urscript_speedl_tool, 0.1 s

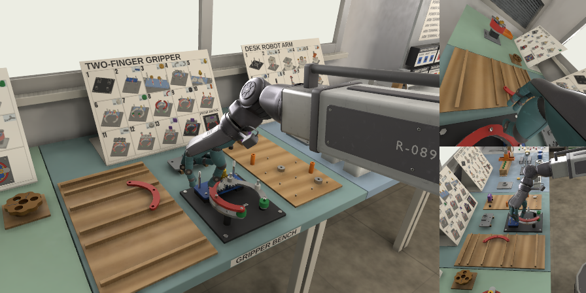R -21 426 618, -1 100 0, -99 -1 10, 26, tips 15 27 122, 24 68 123, 6 68 123, -8 32 78, -18 32 71. Base. Camera 510, 2 48 88, 100 -5 0

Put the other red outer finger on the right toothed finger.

speedl(in_tool([-0.014, 0.070, 0.001, -0.03, -0.03, 1.02]), a=5)
rq_move(185)
set_thumb([0.000, 0.000, 0.000])
set_index([0.000, 0.000, 0.000])
set_middle([0.000, 0.000, 0.000])
set_ring([0.000, 0.000, 0.000])
set_little([0.000, 0.000, 0.000])
set_base([0.000, 0.000, 0.00])
